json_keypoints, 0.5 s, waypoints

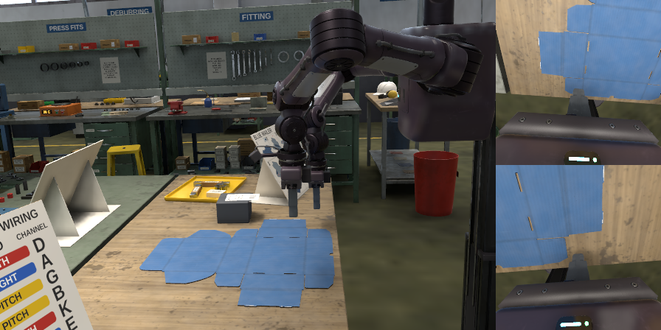R 362 -232 73, -1 0 -100, 0 -100 0, 0. L 416 155 181, 0 0 -100, 0 -100 0, 0. Base. Camera 349 1326 575, 14 -96 -23, -99 -14 -5
{"right": {"points": [362.2, -231.9, 193.1, 361.5, -222.2, 73.0, 361.6, -242.2, 73.1]}, "left": {"points": [415.6, 154.6, 300.9, 415.5, 144.7, 180.9, 415.5, 164.7, 180.9]}, "base": [0.0, 0.0, 0.000]}

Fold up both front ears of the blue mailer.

{"right": {"points": [360.5, -222.1, 173.4, 359.9, -212.1, 53.5, 360.0, -232.1, 53.4]}, "left": {"points": [373.6, 204.6, 197.9, 373.5, 194.8, 77.8, 373.5, 214.9, 77.9]}, "base": [0.1, 0.0, 0.000]}
